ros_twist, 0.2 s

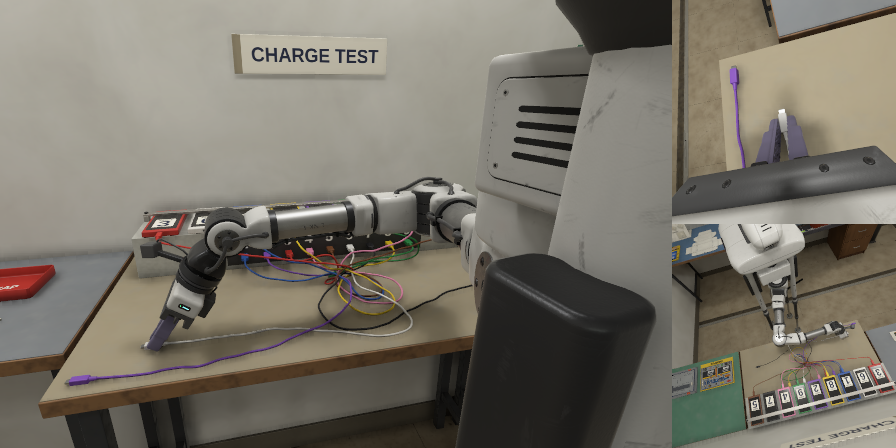R 664 343 16, 10 57 -81, 99 -17 1, 11. Base. Camera 54 271 410, 87 -36 -33, -38 -92 0

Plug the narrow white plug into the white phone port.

twist: {linear: {x: 0.010, y: -0.004, z: 0.074}, angular: {x: 0.00, y: 0.00, z: -0.09}}
gripper: {position: 0.000}
cmd_vel: {linear: {x: 0.000, y: 0.000}, angular: {z: 0.00}}
